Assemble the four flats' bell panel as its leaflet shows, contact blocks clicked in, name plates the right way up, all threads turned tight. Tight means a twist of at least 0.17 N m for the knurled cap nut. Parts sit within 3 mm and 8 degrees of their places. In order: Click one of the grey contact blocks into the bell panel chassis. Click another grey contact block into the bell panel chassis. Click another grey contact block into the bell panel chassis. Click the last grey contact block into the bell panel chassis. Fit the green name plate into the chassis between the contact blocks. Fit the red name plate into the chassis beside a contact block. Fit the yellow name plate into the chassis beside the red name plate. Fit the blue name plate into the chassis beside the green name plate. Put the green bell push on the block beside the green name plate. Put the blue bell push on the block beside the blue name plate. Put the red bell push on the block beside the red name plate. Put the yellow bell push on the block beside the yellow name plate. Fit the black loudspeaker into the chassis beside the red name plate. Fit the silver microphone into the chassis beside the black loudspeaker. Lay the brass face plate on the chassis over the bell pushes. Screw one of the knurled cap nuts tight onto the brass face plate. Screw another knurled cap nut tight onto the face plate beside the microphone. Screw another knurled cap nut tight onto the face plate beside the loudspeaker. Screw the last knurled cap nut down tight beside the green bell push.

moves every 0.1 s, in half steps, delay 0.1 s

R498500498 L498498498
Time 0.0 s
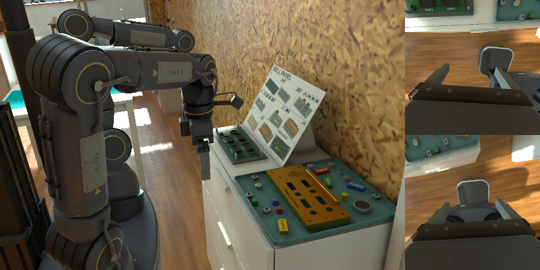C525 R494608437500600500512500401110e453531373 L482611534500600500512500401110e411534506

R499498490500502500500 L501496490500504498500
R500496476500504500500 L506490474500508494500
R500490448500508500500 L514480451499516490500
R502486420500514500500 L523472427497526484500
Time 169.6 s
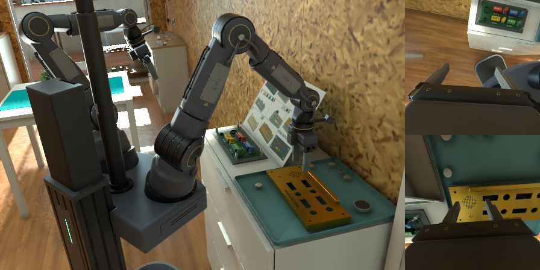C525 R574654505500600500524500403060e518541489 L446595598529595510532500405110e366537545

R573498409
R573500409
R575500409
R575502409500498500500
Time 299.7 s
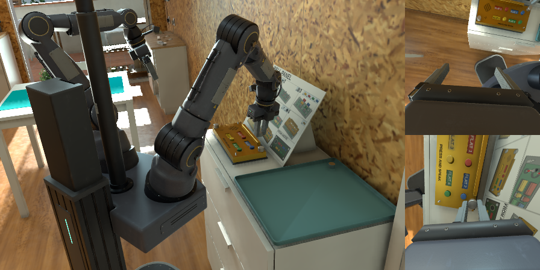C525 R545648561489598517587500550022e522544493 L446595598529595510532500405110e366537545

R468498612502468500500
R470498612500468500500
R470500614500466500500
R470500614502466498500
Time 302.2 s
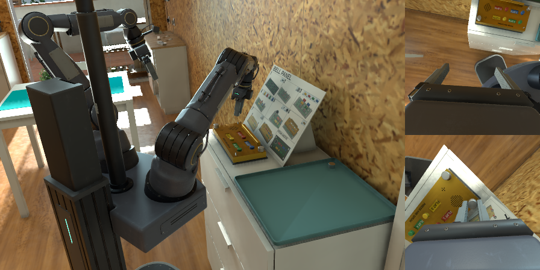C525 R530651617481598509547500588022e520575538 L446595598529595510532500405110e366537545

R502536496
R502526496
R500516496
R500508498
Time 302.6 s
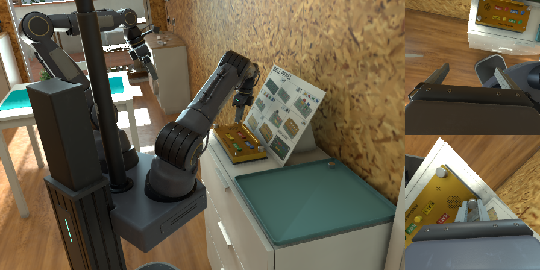C525 R531658617481598510546500589022e522577539 L446595598529595509532500405110e366537545

R498508498
R500510498
R500508498
R500504496
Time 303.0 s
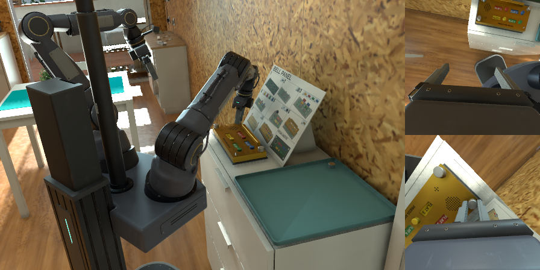C525 R530660617481598510546500589022e522578539 L446595598529595510532500405110e366537545

R500502496
hold
hold
R500500496500500498510
R500498496500500498509
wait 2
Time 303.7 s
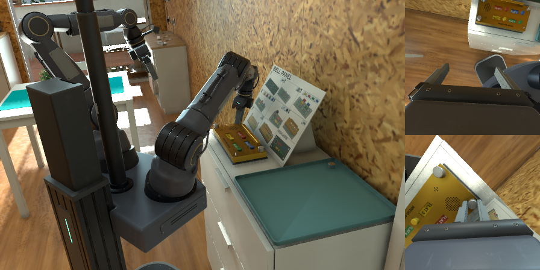C525 R530660617482598510546500589022e522578539 L446595598529595509532500405110e366537545

R500496498500500500500
hold
hold
hold
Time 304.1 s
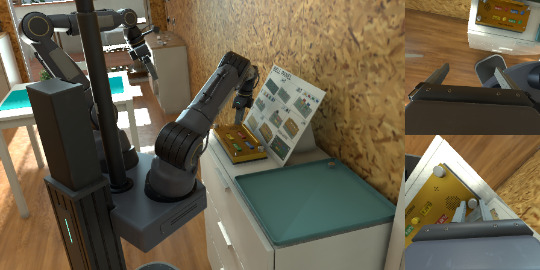C525 R531660617482598510546500589031e522578539 L446595598529595510532500405110e366537545

R500500498498492496500
R500500498499482492500
R498500498497468486500
R498500498495460480500
R498500500493458479500
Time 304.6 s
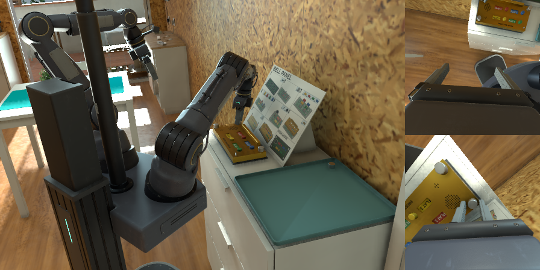C525 R531660617486599506535499594031e520578541 L446595598529595510532500405110e366537545

R498498500495460482500
R500498498497470486500
R500498498499474490500
R500500498498444496500
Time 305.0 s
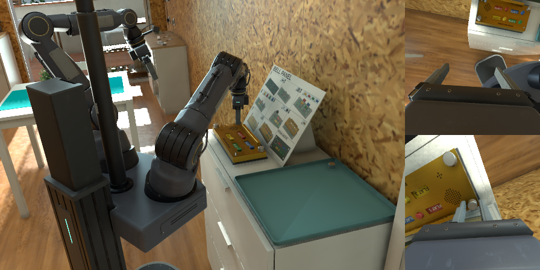C525 R530660617498600501508499600031e516578543 L446595598529595510532500405110e366537545

R498500498500404498500
R500500496500382500500
R500498496500378500500
R500498498500378500500
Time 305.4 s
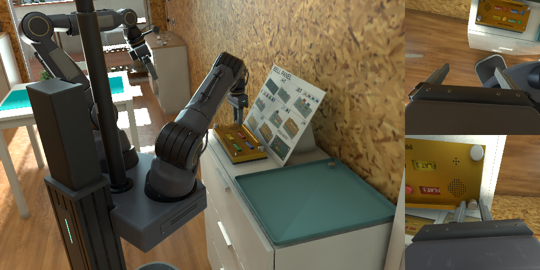C525 R530660617500600500452500588031e518579543 L446595598529595509532500405110e366537545

R500498498500384500469
R500498498500426500500
R500498498500470500500
hold
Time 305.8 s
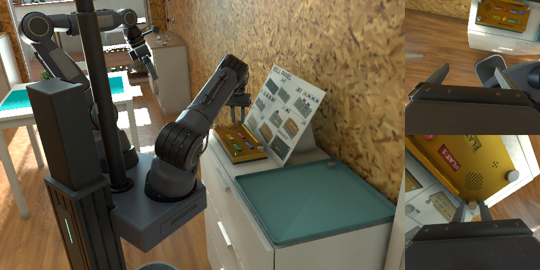C525 R530660617500600500405500532031e520581542 L446595598529595509532500405110e366537545

hold
hold
R500500498500508500500
R500500498500548500500
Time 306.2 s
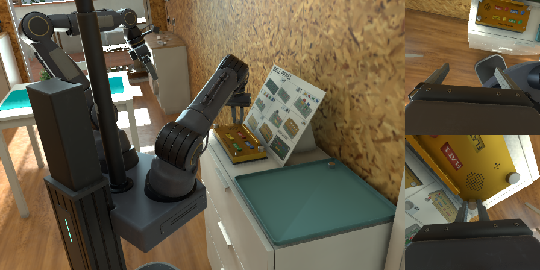C525 R530660617500600500405500530022e520581542 L446595598529595510532500405110e366537545

R500500498500590500500
R500500498500614500500e479490507
R500500498500618500500
R500500498500618500500
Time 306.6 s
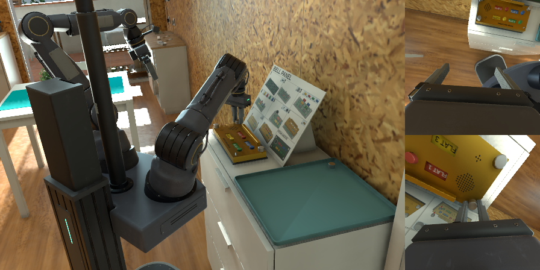C525 R530660617500600500433500574022e518580543 L446595598529595510532500405110e366537545

R500500498500620500500
R500500498500618498500
R500500498500620498500
R500500498500618500500
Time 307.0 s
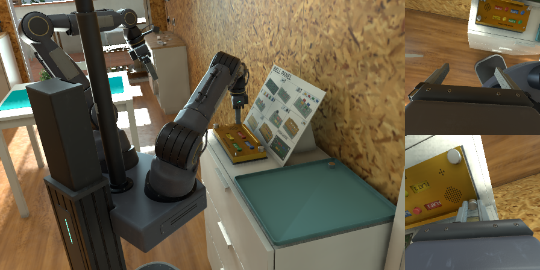C525 R530660617500600500511500599022e514578544 L446595598529595510532500405110e366537545

R500500498502622500500
R500500498500620500500
R500500498500622500500
R500500496500618498500
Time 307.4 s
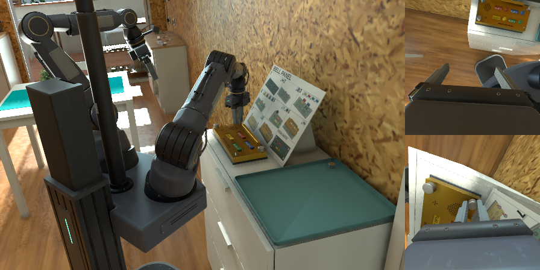C525 R530660617500600500582500558022e511577545 L446595598529595510532500405110e366537545

R500500498500620500500
R500500498500620500500
R500500498500622500500
R500500498500618500500
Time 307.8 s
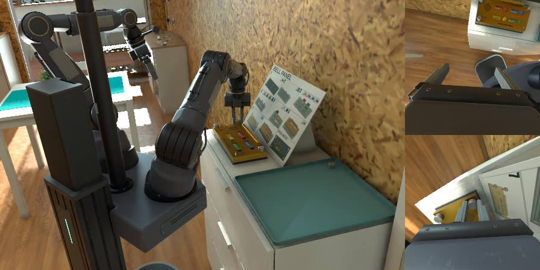C525 R530660617500600500597500477022e507576547 L446595598529595510532500405110e366537545

R500500498500620498500
R500500498500618498500
R500500498500620500500
R500500498500618500500e475506510
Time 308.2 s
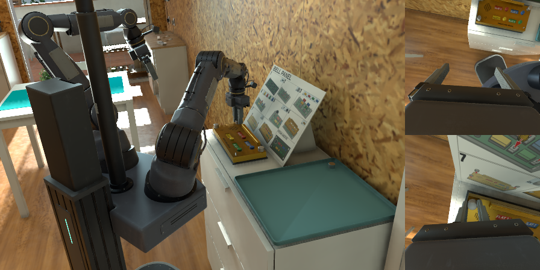C525 R530660617500600500547500412022e503576548 L446595598529595510532500405110e366537545

R500500498500618500500
R500500498500620500500
R500500498500620500500
R500500498500620498500
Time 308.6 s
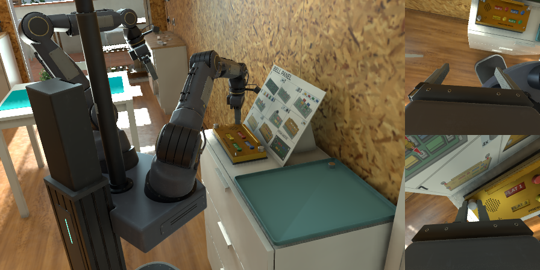C525 R530660617500600500466500406022e499577550 L446595598529595510532500405110e366537545

R500502498500622498500
R500502498500620500500
R500502498500618500500
R500502498500620500500
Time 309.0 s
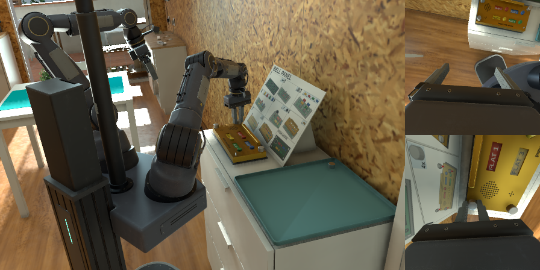C525 R530660617500600500407500463022e495578552 L446595598529595510532500405110e366537545

R500502498500612500510
R500500498500574500509
hold
hold
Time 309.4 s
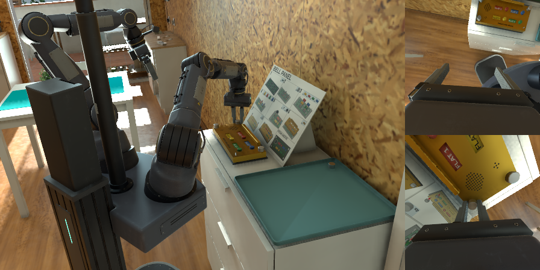C525 R530660617500600500406500535022e492579553 L446595598529595510532500405110e366537545

R500498496500500498500
hold
hold
hold
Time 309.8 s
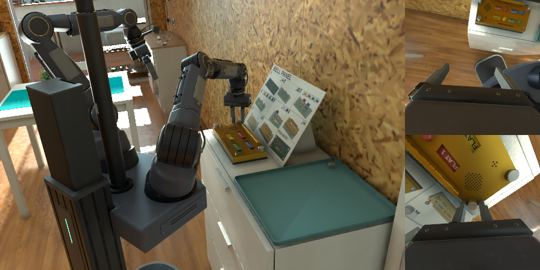C525 R530660617501600500407501536031e491579553 L446595598529595509532500405110e366537545

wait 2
R500498498500454500500
R500498498500406500500
R500498500500382502500
R500498498500378502500e516498495
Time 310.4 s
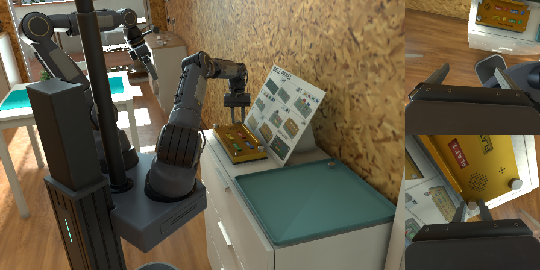C525 R530660617501600500400501507031e493578552 L446595598529595509532500405110e366537545

R500498498500380500500
R500498498502380500500
R500498498500380500500
R500498496500380500500
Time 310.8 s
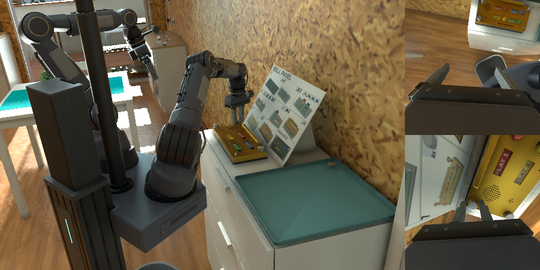C525 R530660618501600500429500429031e496577551 L446595598529595509532500405110e366537545

R500498498500382500500
R500498498500382500500
R500498498500380500500
R500498498500380500500
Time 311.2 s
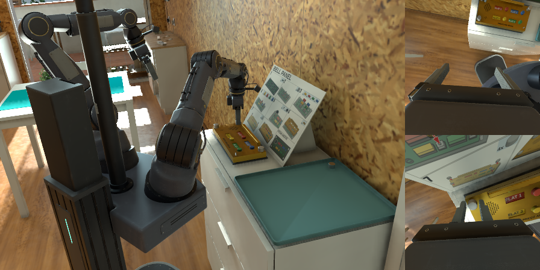C525 R530660617500600500506500400031e500576549 L446595598529595509532500405110e366537545

R500498498500380500500
R500498498500378500500
R498498496498382500500
R500500496498380500500
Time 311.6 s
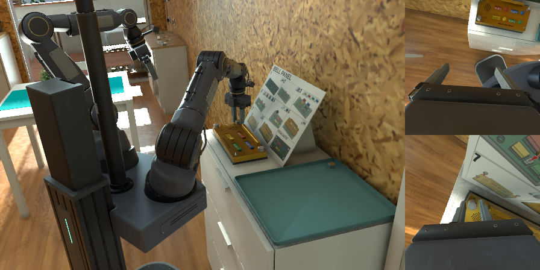C525 R530660618500600500578500438031e505576547 L446595598529595509532500405110e366537545

R500500498500380500500
R500498498500378500500
R498498498500378500500
R498498498500382500500
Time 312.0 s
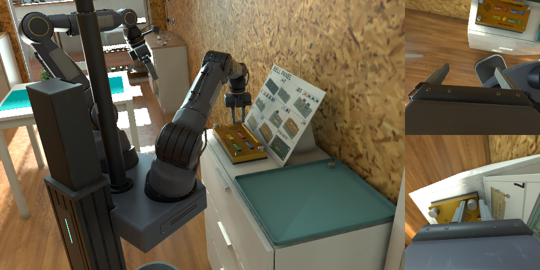C525 R531660617500600500598500519031e509577546 L446595598529595509532500405110e366537545

R500500496500382500500
R500498496500378500500
R500498498500380500500
R500498500500380500500
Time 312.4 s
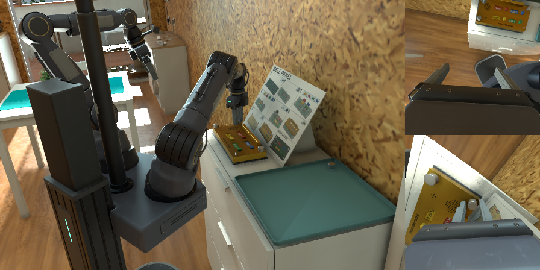C525 R530660617500600500551500586031e513578544 L446595598529595509532500405110e366537545

R500500498500380500500
R500500496500380500500
R500498498500382500500
R500498498500382500500
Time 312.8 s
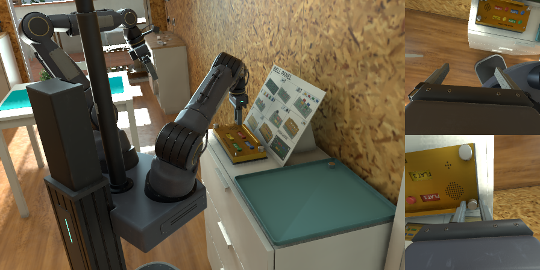C525 R530660617500600500469500595031e517579543 L446595598529595509532500405110e366537545

R498498498500378500500
R498500498500386500469
R500500498500428500500
hold
